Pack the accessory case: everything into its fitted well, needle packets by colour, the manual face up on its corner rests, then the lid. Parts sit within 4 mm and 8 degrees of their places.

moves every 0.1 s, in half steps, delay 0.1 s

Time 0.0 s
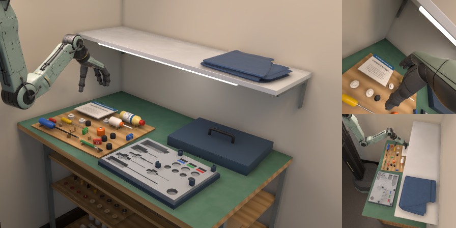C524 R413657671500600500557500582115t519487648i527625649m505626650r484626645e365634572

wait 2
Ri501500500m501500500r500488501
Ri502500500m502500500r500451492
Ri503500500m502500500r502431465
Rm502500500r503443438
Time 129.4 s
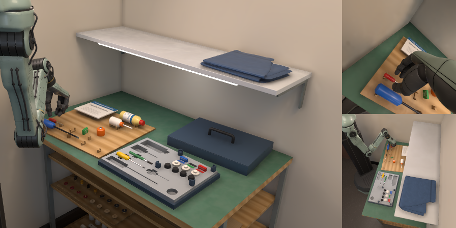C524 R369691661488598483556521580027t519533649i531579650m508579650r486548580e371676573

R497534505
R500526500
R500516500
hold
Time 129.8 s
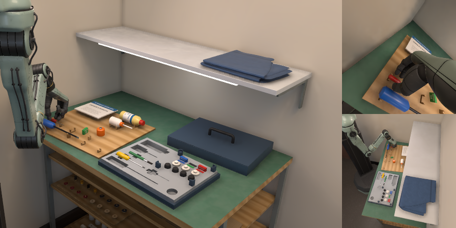C524 R367698663488598483556521580027t519533649i531579650m508579650r486548580e371676570

hold
hold
R500504500t500504500i500495500m500496500
R500508500t500506500i500494500m500495500
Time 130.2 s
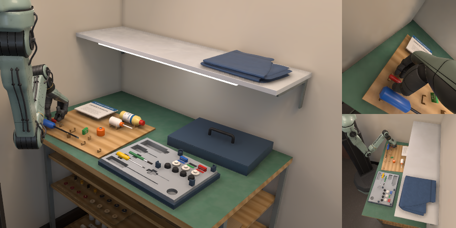C524 R367699663488598483556520580026t519533649i531579650m508579650r486548580e371676570

Ri500494500m500495500
Rt500505500i500494500m500495500
Rt500505500i500494500m500495500
Rt500499500i500495500m500495500
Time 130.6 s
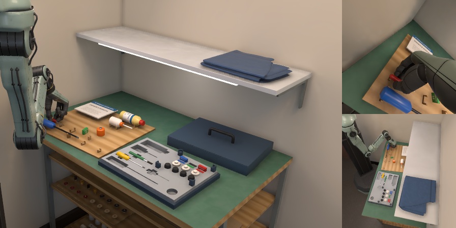C524 R367700663488598483556520580014t520539649i531572651m508572650r486548580e371676570

Rt500504499i500497499m500499499
Rt501509497i499496498m500498498r500500498
Rt501513496i499495498m500497498r500500496
Ri499495498
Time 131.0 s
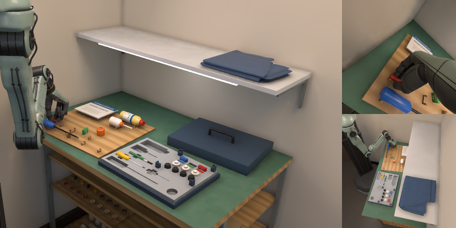C524 R367700663488598483556521580011t520540649i531570650m508571650r486548578e371676570

Ri499493498m500496498r500500496
R500496500r500500497
R499476497504500498500r500500497
R502452497509500494500r500501497
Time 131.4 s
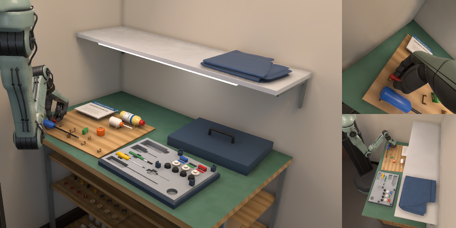C524 R367699663488598484556520580011t520540649i531570651m508571649r486548574e371676570

R514428490514500490500
R530420479515502488500i499494498r500501497
R558442464512502489500t501510498r500501497
R581472453507502493500t501511497
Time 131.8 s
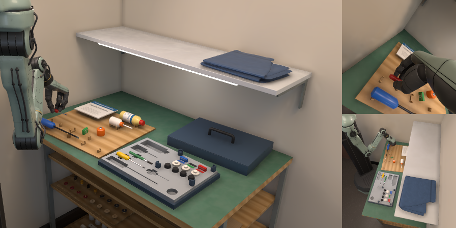C524 R372684660495600494558507581011t519540649i531570650m508571649r486550570e371676569

R592490448505500496500r500501498
R594498445505502496500t502511497r500502499
R592500444503502495500
R589500441503502495500
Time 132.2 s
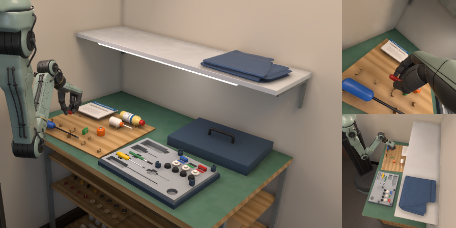C524 R393682649498600499559502581011t519540649i531570650m508571649r486552568e375678558

R586500442503502495500
R584500443504502493500
R580500445504502493500
R574500446503502495500
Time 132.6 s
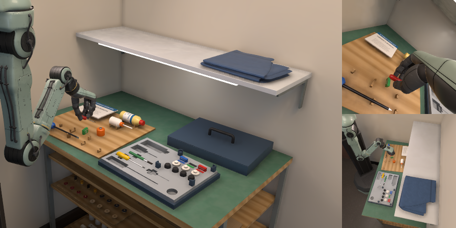C524 R412681636502600502560497580011t519540649i531570650m508571649r486552568e374679546

R570502448503502495500
R569502447503502495500
R567500446502502497500
R564500447502502497500
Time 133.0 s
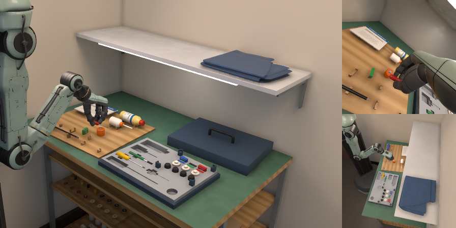C524 R427682624504600505560493580011t519540649i531570650m508571649r486552568e369678541

R563500448503502495500
R564500447503502495500
R564500444502502497500
R565500442502502497500
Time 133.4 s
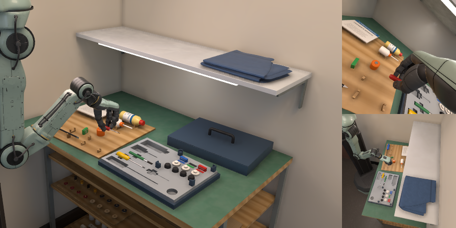C524 R442681612506599508561490579011t519540649i531570650m508571649r486552568e366678542

R564500439502504497500
R565502438502504497500
R567500434503502495500
R569500428503502495500
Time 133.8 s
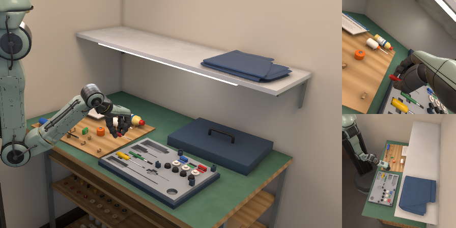C524 R456682599508599511562486577011t519540649i531570650m508571649r486552568e368678546

R571500425502502497500
R572500423502502497500
R572500420502502497500t503512497
R570500419502502497500
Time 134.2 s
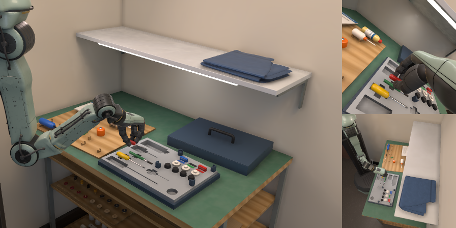C524 R472682582511598515562482576011t519540649i531570650m508571649r486552568e378679548

R568500418503502495500
R567500417503504495500
R561514423502504497500
R551536433502502497500
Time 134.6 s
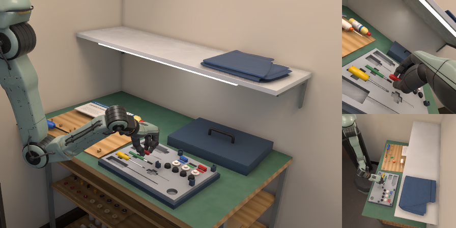C524 R487682564514597518563477574011t520540649i531570650m508571649r486552568e391677545

R538548450
R518546476
R503534495
R499518502
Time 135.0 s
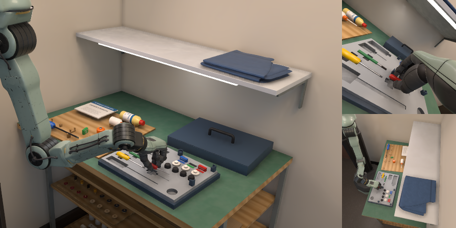C524 R494692555515597519563476574011t520540649i531570650m508571649r486552568e395676542

Rt502510497m500497499
Rt502508498i499495498m500498500
hold
hold
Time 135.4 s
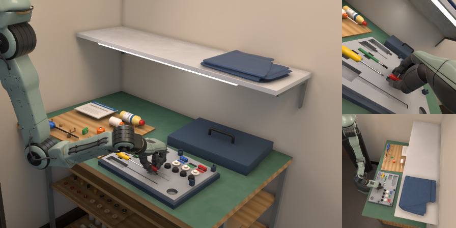C524 R494693555515597519563476574011t520540649i531570650m509571650r486552568e394677542

R503502502494504506500m499497499
R505506503489506509500
hold
R502500501498500503500
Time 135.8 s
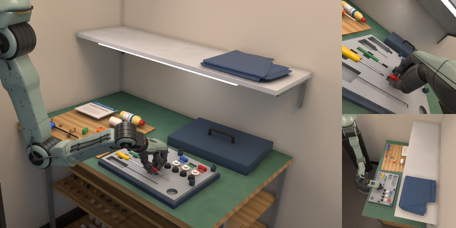C524 R494694555512598514566482573012t520540649i531570650m508571650r486552568e395676543

hold
R498500499500500500500
Rt502506498i499496499m500498499
R499504502t501502500i500499500m500499500
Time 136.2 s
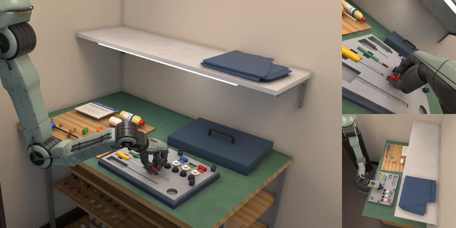C524 R494694555511598513566483573012t520540649i531570650m508571650r486552568e396676542

R500506500t500499500i500501500m500501500
R500506500
Ri500501500m500501500
Rt500499500i500501500m500501500
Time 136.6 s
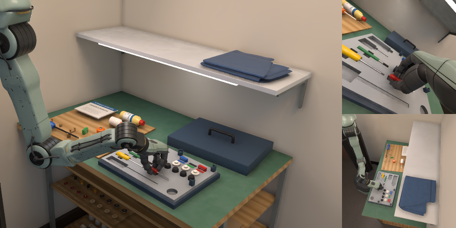C524 R494695555511598513566483573014t520539649i531572650m508572650r486552568e395676543

Rt500496500i500503500m500503500
Rt500494500i500504500m500504500
Rt500493500
Ri500501500
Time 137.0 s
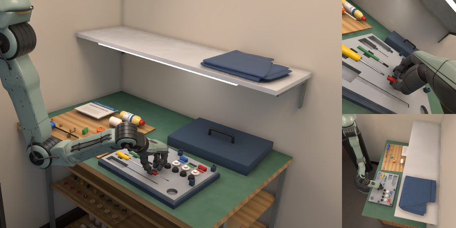C524 R494695555511598513566483573019t520538648i531576651m508576650r486552568e395676543

R500498500t500493501
R499480502t500490501i500505500m500504500r500498505
R496458507t499487500i499508499m500507499r500497508
R483450532i499510500m500509500r500497508
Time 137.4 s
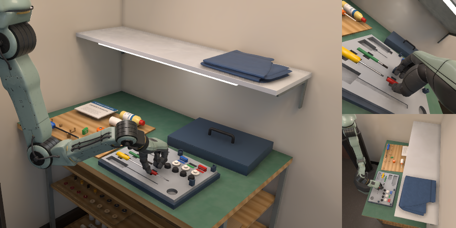C524 R494692556511598513566483573030t520529649i531579650m508579650r486551571e396676543

R466454562499498502500t500497500i500507500m500507500r500499506
R453470582498498503500t500501500r500500504
R447488592498498503500
R441500593499498502500
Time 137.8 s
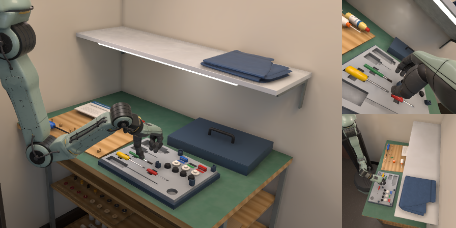C524 R486683570510599512565485574044t519524648i531587650m508587650r486549579e393677545

R438500591499496502500r500500501
R435500587499496502500
R432500585499498502500
R427500581498498503500
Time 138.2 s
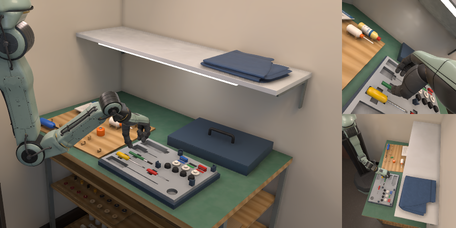C524 R472684590508599510564487576043t519525648i531587650m508587650r486549580e382678549

R425500577
R423500574499496502500
R424500567499496502500
R425500563501498503500
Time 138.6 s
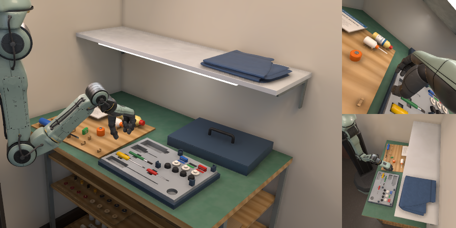C524 R455683607507599507563490577043t519525648i531587650m508587650r486549580e373679548

R424500557499498504500
R424500553
R424500550499496502500
R424500546498496503500
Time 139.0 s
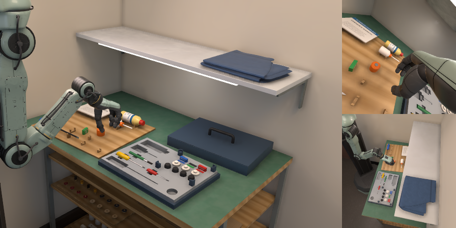C524 R436683621506600505562492578043t519525648i531587650m508587650r486549580e368678542

R424500543
R423502540499498504500
R422500537
R420500534499496502500
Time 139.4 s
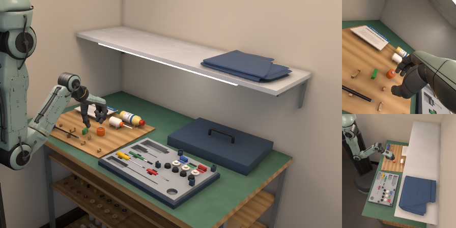C524 R419683630504600504561494579043t519525648i531587650m508587650r486549580e369678539

R419500532498496503500
R417500531
R416500529498498503500
R413500526
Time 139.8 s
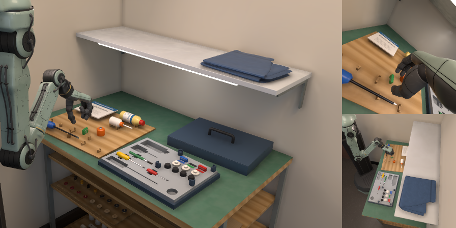C524 R403684635503600503560496580043t519525648i531587650m508587650r486549580e372678539

R410500524498498503500
R406500522497496505500
R405502521
R409508519497498505500
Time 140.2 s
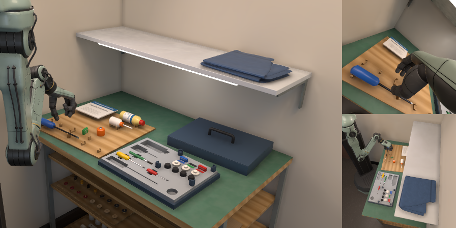C524 R382683641502600501559498581043t519525648i531587650m508587650r486549580e375679544

R437522511
R471532505
R492524502
hold
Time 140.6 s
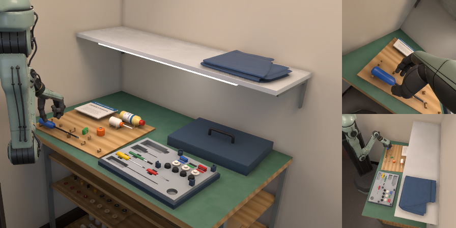C524 R371689643501600500559500581043t519525648i531587650m508587650r486549580e375679546

hold
hold
R490510515
R481522526
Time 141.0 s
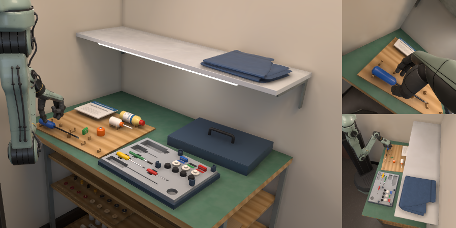C524 R370690644500600500559500581043t519525648i531587650m508587650r486549580e375679547

R483532522
R491536511
R498522503
R501506498502500501500
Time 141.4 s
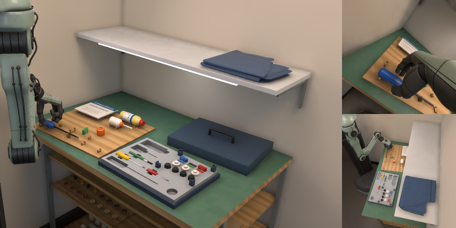C524 R367696647500600499559500581043t519525648i531587650m508587650r486549580e375679548

hold
hold
R499504502t500501501i500497500m500498500
R500508500t500505501i500494500m500494500
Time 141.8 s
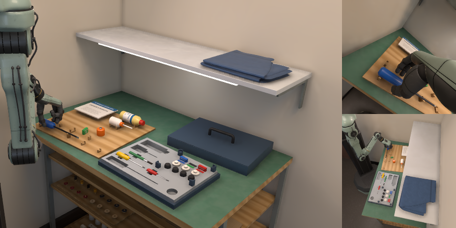C524 R367696647500600500559500581043t519525648i531587650m508587650r486549580e375679547

R500506500t500508500i500491500m500491500
R500502500i500494500m500494500
Rt500506500i500494500m500494500
Rt500504499i499498499m500498499
